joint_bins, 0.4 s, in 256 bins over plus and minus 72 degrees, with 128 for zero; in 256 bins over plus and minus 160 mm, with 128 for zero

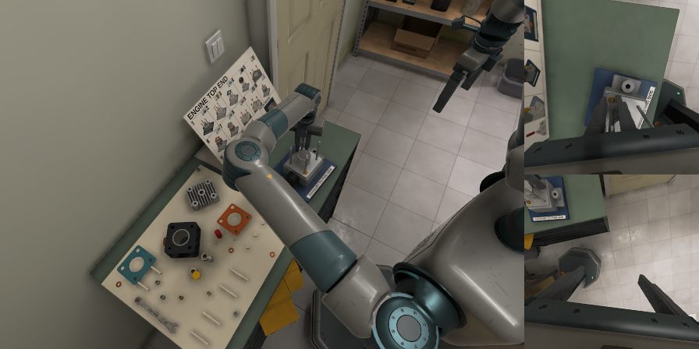R joints 159 -16 130 133 35 50 109, 354 -401 327, 0 0 -100, 0 -100 0, 128. L joints 95 5 -105 81 -83 76 19, 622 -62 89, 0 0 -100, -82 -57 0, 22. Torso joints 743. Base. Camera 168 412 988, 44 -27 -86, -62 -78 -6

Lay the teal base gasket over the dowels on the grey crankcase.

128 128 128 128 128 128 128 255 137 129 134 129 135 136 127 44 128 128 128 128
